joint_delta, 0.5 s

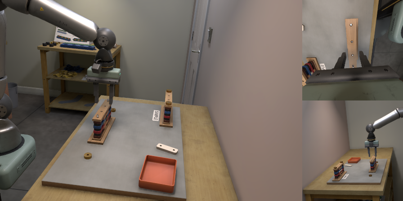R joints 42 2 -41 113 1 66 -85, 94 -387 139, 0 0 -100, -2 100 0, 42. Torso joints 404. Base. Camera -752 -579 501, 93 2 -38, 5 -99 8

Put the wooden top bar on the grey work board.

R508498492507499495509500 B500500500
